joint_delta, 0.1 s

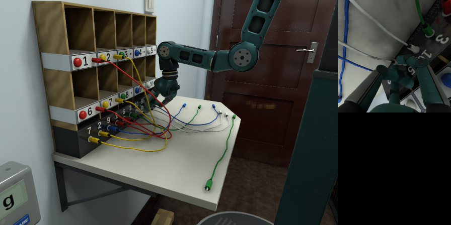R joints -18 6 91 0 -105 -2, 460 128 45, 50 19 -84, 79 29 53, 21, tips 0 30 106, 12 7 150, -11 6 150. Torso joints 759. Base. Camera -150 751 353, 60 -72 -35, -76 -65 4

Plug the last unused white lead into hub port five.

R498514484500502502498t500500500i479488485m521488485 B500500500
